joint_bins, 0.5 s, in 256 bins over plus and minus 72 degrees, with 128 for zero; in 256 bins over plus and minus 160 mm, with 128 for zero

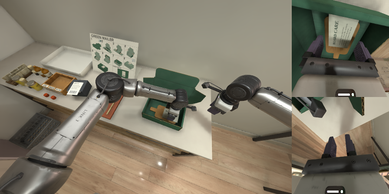R joints 95 47 -97 102 93 -86 -15, 533 -240 1021, 0 0 -100, 94 -35 0, 28. L joints 84 5 -104 81 86 -75 -16, 514 -61 888, 1 0 -100, -100 7 -1, 87. Torso joints 415. Base. Head 18 58. Camera 226 21 1470, 50 16 -85, 31 -95 0

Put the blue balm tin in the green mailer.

128 128 128 128 128 128 128 75 136 153 129 150 131 125 125 236 127 128 128 128 128 128
